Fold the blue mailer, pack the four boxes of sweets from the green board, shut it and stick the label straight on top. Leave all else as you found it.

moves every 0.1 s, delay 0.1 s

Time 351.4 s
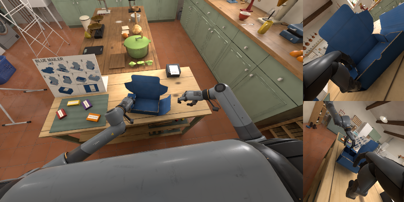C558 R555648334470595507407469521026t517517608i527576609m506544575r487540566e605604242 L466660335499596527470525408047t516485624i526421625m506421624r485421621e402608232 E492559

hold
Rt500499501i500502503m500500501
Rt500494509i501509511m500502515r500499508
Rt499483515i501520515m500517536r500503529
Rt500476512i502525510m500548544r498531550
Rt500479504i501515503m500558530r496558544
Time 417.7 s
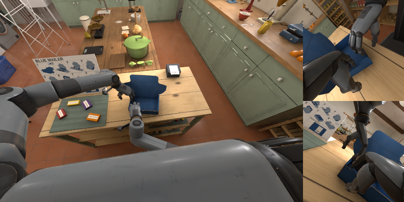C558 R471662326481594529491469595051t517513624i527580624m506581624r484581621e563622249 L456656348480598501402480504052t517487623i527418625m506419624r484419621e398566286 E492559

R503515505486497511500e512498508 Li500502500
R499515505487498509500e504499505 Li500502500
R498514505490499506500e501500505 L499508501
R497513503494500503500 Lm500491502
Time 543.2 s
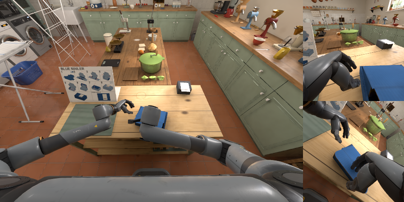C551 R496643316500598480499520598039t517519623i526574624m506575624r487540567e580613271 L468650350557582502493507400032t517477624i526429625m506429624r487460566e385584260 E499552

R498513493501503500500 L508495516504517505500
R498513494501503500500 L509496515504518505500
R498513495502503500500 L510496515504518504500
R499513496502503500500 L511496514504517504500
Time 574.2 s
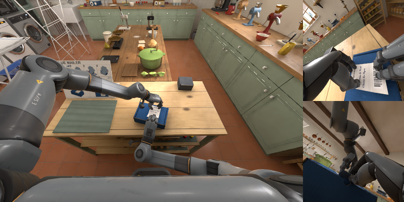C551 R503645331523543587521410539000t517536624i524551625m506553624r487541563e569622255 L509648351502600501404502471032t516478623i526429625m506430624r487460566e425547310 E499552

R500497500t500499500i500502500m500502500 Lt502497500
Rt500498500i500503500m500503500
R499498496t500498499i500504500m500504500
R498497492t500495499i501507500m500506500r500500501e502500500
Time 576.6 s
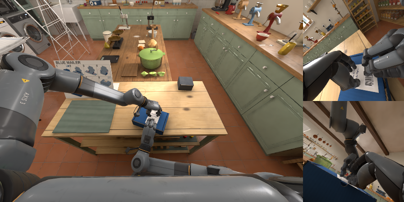C551 R500644320523544587521411540014t517532623i525562625m506562624r487540566e568623250 L506648336502600501402502481032t517478624i526429625m506429625r487460566e418545307 E499552

L499510499
R500499501
R500497502 Lt501498500
hold
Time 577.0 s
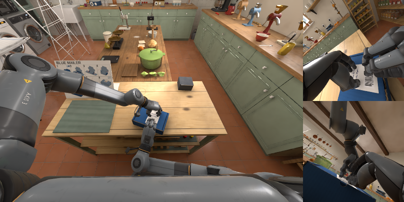C551 R500643321523544587521411540014t517532623i525562625m506562624r487540566e569623251 L506648336502600501402502481032t516478623i526429625m506429624r487460566e419545308 E499552

Lm500500501
hold
Lt501497500
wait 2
R501501502
R501501503 Lt501496500
hold
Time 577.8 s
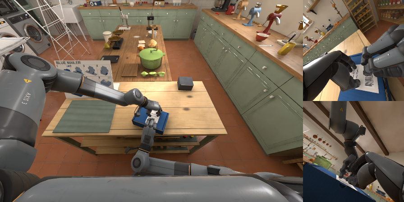C551 R500643321523544587521411540014t517532623i525562625m506562624r487540566e569623251 L506648336502600501402502481032t516478624i526429625m506429624r487460566e419545308 E499552

Lt502496500
hold
Lt502495500
R500500500
R499500497
R498500495
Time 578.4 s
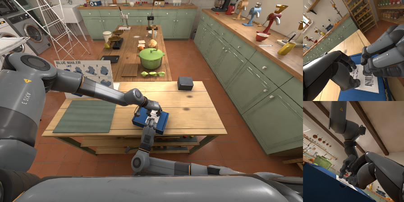C551 R500643320523544587521411540014t517532623i525562625m506562624r487540566e569623251 L506648336502600501402502481032t516478624i526429625m506429625r487460566e419545308 E499552

R497500494
R498501496
R499501499 Lt502495500
hold
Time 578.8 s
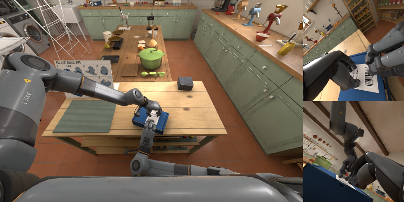C551 R499643318523544587521411539014t517532623i525562625m506562624r487540566e568623250 L506648336501600501402502481032t517478624i526429625m506429625r487460566e419545308 E499552

hold
Lt502495499
R498501495e497501493 L500510502
R493501483e493503481 L502510505t502494499
R491502479497500500500e492504478 L502509508
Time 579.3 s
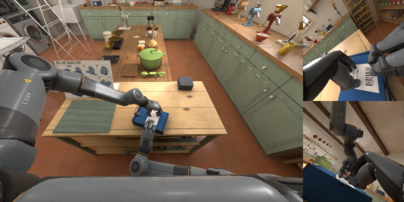C551 R497643314523544587521411540014t517532623i525562625m506562624r487540566e567624246 L507648337501600501402501481033t518479624i526429625m506431624r487460566e420545308 E499552

R494506484492501501500e495503483 L503509510
R498509493488502501500 L504509511m500498501
R500512498484502501500 L504509512t498493499m500497501
R501512500482502501500 L502509509t497494499
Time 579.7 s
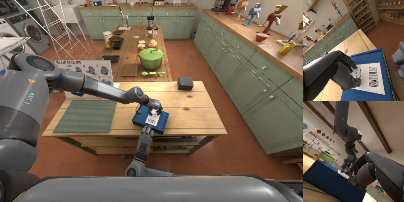C551 R496647309524560576523420556014t517532623i525562625m506562624r487540566e565625239 L508648341502600500402501481028t520476623i526430625m506432624r487460566e422546309 E499552

R501512501483502501500 L500509506t496495499m500496501
R501517504486502501500 Lm500495501
R503524508 Lt496497500m500495502
R504524510 Lt496498500m500495502
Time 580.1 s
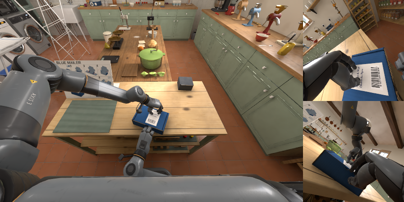C551 R497655310525571565525430567014t517532623i525562625m506562624r487540566e564625236 L508648341502600500402502481027t519474623i526430625m506430624r487460566e422546309 E499552

R505515512e502499510 Lt495498500
R504507510e503499511 L498509499t495499500m500495502
R503503506m500501501 L495509491t495500500i500499500
R502502504 L492509482t497502500i500499500
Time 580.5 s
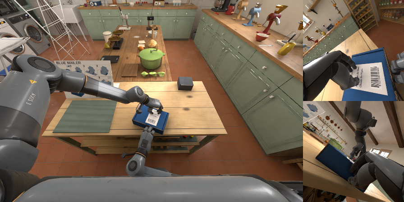C551 R497658312525571566525430567012t517532623i525562625m506558623r487540566e564625239 L507648339502600502402503481026t514471623i526429625m506427624r487460566e420546308 E499552

Rm500504502 L491510478t499505501
R501502503m500505502 L490509478t501506501
Rm500506503 L490509477t502507501i500501500m500500501
L490509478t503507501
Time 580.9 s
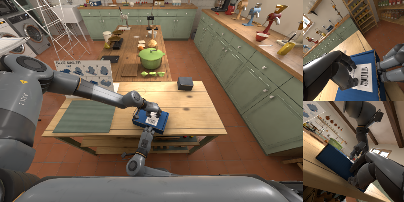C551 R497658312525571566525430567012t517532623i525562625m506559624r487540566e564625239 L504648330503600502402503481030t513474623i526429625m506426625r487460566e415545306 E499552

Rm500506502 L490509478t504507501m500501501
Rm500507502 L492509482t504506501m500502501
Lt504505501
Rm500507502 Lm500502501
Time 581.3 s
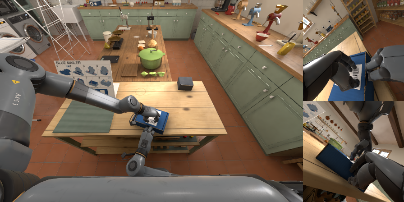C551 R497658312525571566525430567013t517532623i525562625m506560624r487540566e564625239 L502648325503600502402503481032t515477623i526430625m506428625r487460566e413543305 E499552

Rm500507502 Lt504504501
Rm500508502 Lm500502501
R502501504 L498503499
L498492501t502502501
R502500506m500508502 L491481510t499499500
